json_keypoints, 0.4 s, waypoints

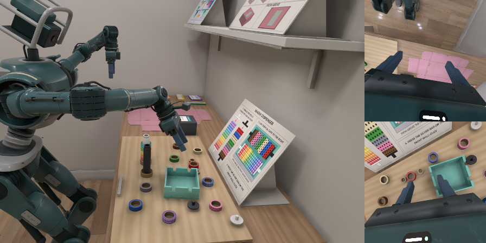R 592 -214 145, 50 -13 -86, -25 -97 0, 60. L 288 331 293, 0 0 -100, 0 100 0, 110. Base. Camera 414 -1104 581, 17 92 -36, 99 -16 7
{"right": {"points": [531.7, -198.5, 248.1, 601.9, -175.7, 145.4, 581.7, -252.8, 145.4]}, "left": {"points": [287.6, 330.6, 413.4, 287.9, 395.8, 293.6, 287.9, 265.8, 293.3]}, "base": [0.0, 0.0, 0.000]}

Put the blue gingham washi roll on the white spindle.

{"right": {"points": [629.7, -266.9, 164.1, 695.5, -242.8, 58.8, 675.3, -319.9, 58.7]}, "left": {"points": [287.9, 330.7, 413.2, 288.1, 396.0, 293.4, 288.1, 266.0, 293.1]}, "base": [-0.2, -0.1, 0.000]}
